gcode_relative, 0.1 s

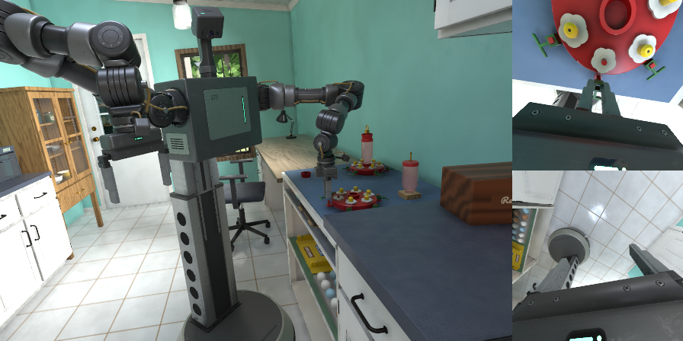R 316 -471 310, 0 0 -100, 0 -100 0, 110. L 386 235 72, 0 0 -100, 68 -73 0, 15. Base. Camera 893 -768 481, -63 73 -25, 77 63 -10

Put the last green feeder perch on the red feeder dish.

T2 G91 G1 X-0.1 Y-0.1 Z-1.2 A0.0 B0.0 C0.0 S8.3
